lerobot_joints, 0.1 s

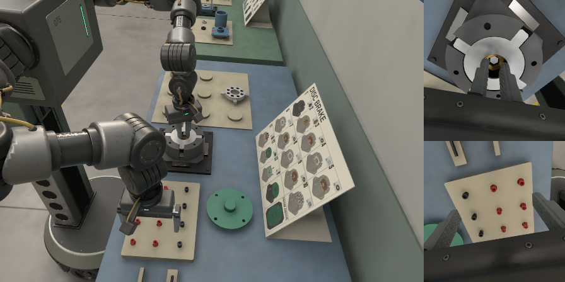R joints 112 60 -127 113 -70 3 47, 446 -435 116, 0 0 -100, -100 -5 0, 110. L joints 97 -12 -111 84 -68 9 123, 465 -65 81, 0 0 -100, -89 -45 0, 17. Torso joints 786. Base. Camera 583 -790 769, -2 72 -70, 99 9 6
{"right_j1.pos": 112.4, "right_j2.pos": 59.9, "right_j3.pos": -126.7, "right_j4.pos": 112.7, "right_j5.pos": -69.9, "right_j6.pos": 3.5, "right_j7.pos": 47.1, "right_grip.pos": 100, "left_j1.pos": 96.8, "left_j2.pos": -11.8, "left_j3.pos": -111.2, "left_j4.pos": 84.2, "left_j5.pos": -68.3, "left_j6.pos": 8.9, "left_j7.pos": 123.3, "left_grip.pos": 16, "t1.pos": 786.0, "forward.pos": 0.0, "left.pos": 0.0, "turn_left.pos": 0.0}

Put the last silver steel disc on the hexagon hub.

{"right_j1.pos": 112.4, "right_j2.pos": 59.9, "right_j3.pos": -126.7, "right_j4.pos": 112.7, "right_j5.pos": -69.9, "right_j6.pos": 3.5, "right_j7.pos": 47.1, "right_grip.pos": 100, "left_j1.pos": 96.5, "left_j2.pos": -11.9, "left_j3.pos": -111.3, "left_j4.pos": 84.0, "left_j5.pos": -68.2, "left_j6.pos": 8.7, "left_j7.pos": 123.3, "left_grip.pos": 18, "t1.pos": 786.0, "forward.pos": 0.0, "left.pos": 0.0, "turn_left.pos": 0.0}
